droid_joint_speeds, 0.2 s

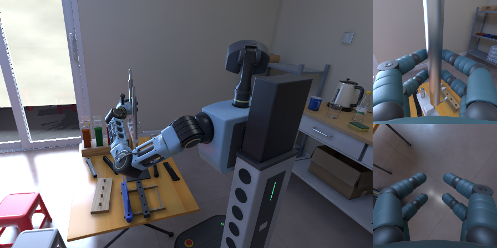R joints 47 84 -55 108 -97 58 -89, 499 -373 697, 40 17 -90, 39 -92 0, 24, tips 19 -20 131, 19 20 131, -19 20 131, -19 -20 131. L joints 33 38 -17 87 105 -37 34, 667 208 872, 73 -68 0, -68 -73 -1, 15, tips 19 15 129, 19 -16 130, -19 -16 130, -19 16 130. Torso joints 470. Base. Camera -504 652 1303, 74 -53 -40, -56 -83 6

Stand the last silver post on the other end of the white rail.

[0.00, 0.00, 0.00, 0.00, 0.00, 0.00, 0.00, 0.79, 0.000, 0.000, 0.000, 0.000, 0.000, 0.000, 0.000, 0.000, 0.000, 0.000, 0.000, 0.000, 0.31, -0.23, -0.08, -0.46, -0.01, -0.12, -0.20, 1.00, 0.000, 0.002, 0.006, 0.000, 0.000, 0.000, 0.000, 0.000, -0.005, 0.000, 0.000, 0.000, 0.000, 0.000, 0.000, 0.00]
